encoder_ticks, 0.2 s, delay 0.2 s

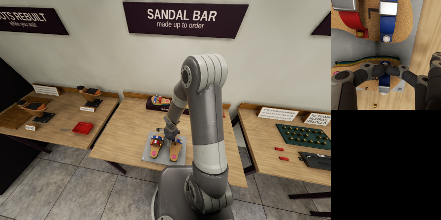R joints -11 32 7 135 -21 16 40, 408 112 880, 0 0 -100, 98 -18 0, 0, tips 0 -13 156, 30 109 170, 0 9 159, -30 110 168. Torso joints 835. Base. Camera 18 156 1700, 65 -1 -76, -1 -100 0
1924,2407,2131,3587,1814,2228,2501,0,0,-13,156,30,109,170,0,9,159,-30,110,168,835,0,0,2048

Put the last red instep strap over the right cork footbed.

2001,2361,2166,3567,1823,2313,2500,37,0,-32,159,30,120,161,0,29,161,-30,124,157,835,0,0,2048
